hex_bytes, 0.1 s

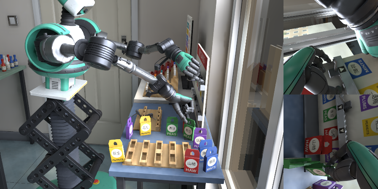R 202 499 1065, 33 87 -37, 75 0 66, 0, tips 15 41 124, 16 54 125, 6 44 67, -10 40 59, -21 40 53. L 252 307 1084, 83 55 -9, 10 1 99, 43, tips 15 -7 124, 15 -86 125, 6 -44 74, -10 -40 65, -22 -39 59. Base. Camera 583, 0 33 94, 100 0 0

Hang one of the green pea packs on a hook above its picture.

7E88027D8800800800FFF8008008008008008008008008008008008008008008008008008008008008008E8800800800800800800800800800800800800800800800800800800
